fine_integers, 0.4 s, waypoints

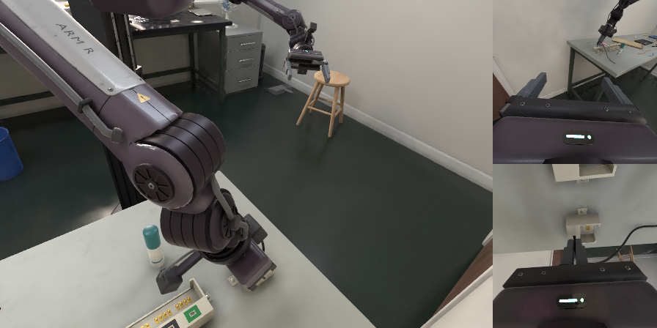R 456 -513 60, 31 37 -88, -77 64 0, 4. L 502 97 162, 23 -95 -23, -97 -24 3, 110. Base. Camera 466 -777 483, -12 77 -63, 98 21 7
45611,-51282,6043,-11279,24208,2874,384,50198,9668,16156,15842,-12114,12243,11000,0,0,0

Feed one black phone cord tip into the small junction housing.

45670,-51103,6018,-12506,26799,1202,1,50203,9657,16113,15833,-12113,12255,11000,-1,-4,-1
